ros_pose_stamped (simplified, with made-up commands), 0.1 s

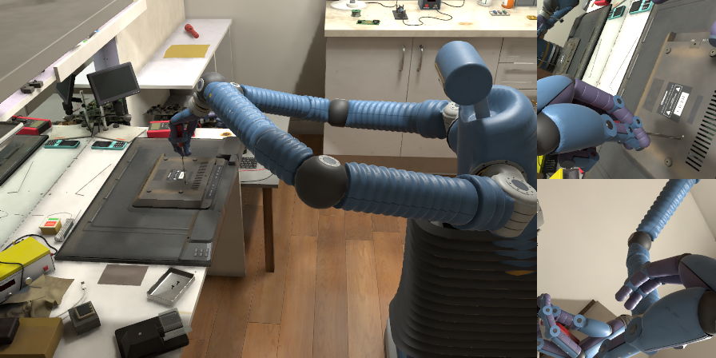R 896 -85 239, 53 84 15, -85 53 -1, 70, tips 14 -3 144, 24 82 142, 6 82 142, -9 31 70. L 942 40 188, 5 16 -99, -91 41 2, 0, tips 15 -49 143, 24 -44 140, 5 -54 141, -9 -32 64. Camera 533 1428 952, 10 -85 -52, -99 -10 -3
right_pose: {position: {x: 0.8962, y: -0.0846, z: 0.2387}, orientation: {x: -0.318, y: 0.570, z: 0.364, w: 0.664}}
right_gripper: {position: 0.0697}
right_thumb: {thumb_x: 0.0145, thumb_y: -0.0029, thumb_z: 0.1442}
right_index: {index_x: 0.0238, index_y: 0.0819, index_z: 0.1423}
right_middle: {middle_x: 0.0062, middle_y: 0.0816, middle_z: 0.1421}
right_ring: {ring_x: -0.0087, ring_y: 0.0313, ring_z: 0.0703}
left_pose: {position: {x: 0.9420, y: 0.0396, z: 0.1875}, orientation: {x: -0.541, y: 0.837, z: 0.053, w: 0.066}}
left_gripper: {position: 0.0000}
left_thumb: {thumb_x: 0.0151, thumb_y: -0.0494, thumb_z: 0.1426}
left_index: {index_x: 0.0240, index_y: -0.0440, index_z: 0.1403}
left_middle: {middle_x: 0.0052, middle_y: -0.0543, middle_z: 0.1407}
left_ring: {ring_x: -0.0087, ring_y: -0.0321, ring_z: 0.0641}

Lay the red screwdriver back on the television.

right_pose: {position: {x: 0.9000, y: -0.0796, z: 0.2316}, orientation: {x: -0.318, y: 0.570, z: 0.364, w: 0.664}}
right_gripper: {position: 0.0566}
right_thumb: {thumb_x: 0.0145, thumb_y: 0.0011, thumb_z: 0.1433}
right_index: {index_x: 0.0238, index_y: 0.0709, index_z: 0.1423}
right_middle: {middle_x: 0.0062, middle_y: 0.0716, middle_z: 0.1421}
right_ring: {ring_x: -0.0087, ring_y: 0.0313, ring_z: 0.0704}
left_pose: {position: {x: 0.9425, y: 0.0408, z: 0.1814}, orientation: {x: -0.541, y: 0.836, z: 0.056, w: 0.065}}
left_gripper: {position: 0.0381}
left_thumb: {thumb_x: 0.0131, thumb_y: -0.0004, thumb_z: 0.1396}
left_index: {index_x: 0.0270, index_y: -0.0600, index_z: 0.1423}
left_middle: {middle_x: 0.0062, middle_y: -0.0723, middle_z: 0.1417}
left_ring: {ring_x: -0.0087, ring_y: -0.0311, ring_z: 0.0711}
